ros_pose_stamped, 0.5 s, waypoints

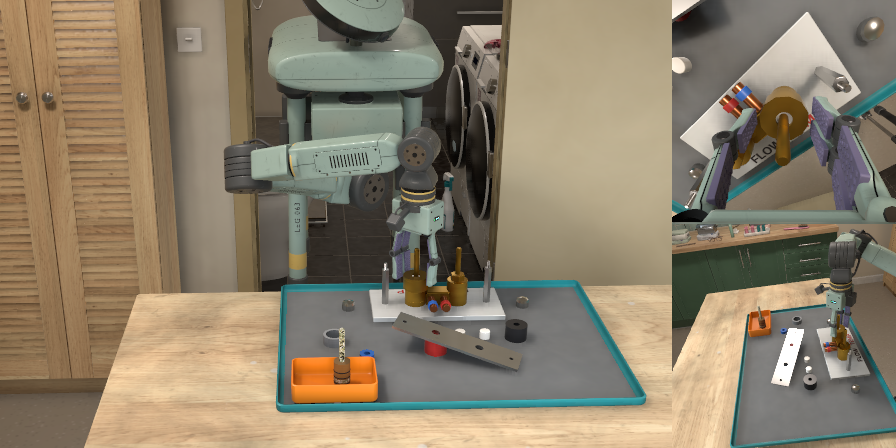R 623 94 81, 0 1 -100, -66 -75 0, 56. Base. Camera 2307 -104 879, -92 2 -38, 3 100 0
pose: {position: {x: 0.6230, y: 0.0940, z: 0.0809}, orientation: {x: -0.937, y: 0.351, z: 0.002, w: 0.003}}
gripper: {position: 0.0564}
base: {forward: 0.0000, left: 0.0000, turn_left: 0.000}

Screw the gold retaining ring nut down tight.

pose: {position: {x: 0.6230, y: 0.0936, z: 0.0802}, orientation: {x: -0.989, y: -0.150, z: 0.001, w: 0.000}}
base: {forward: 0.0000, left: -0.0004, turn_left: 0.000}
